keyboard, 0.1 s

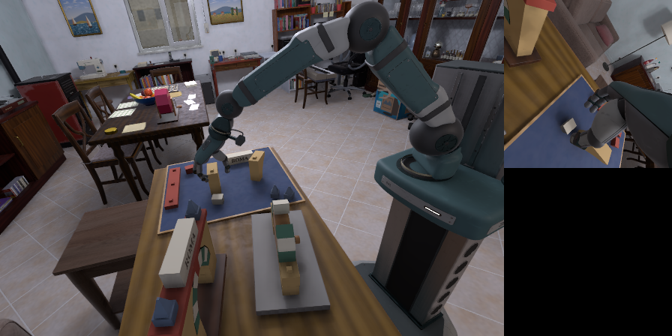R -156 422 657, 13 96 23, -96 19 -23, 56, tips 15 11 124, 21 82 125, 4 82 125. Base. Camera 589, -5 53 85, 100 9 0

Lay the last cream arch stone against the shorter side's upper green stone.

> a4 f7 w7 k1 e3 j2
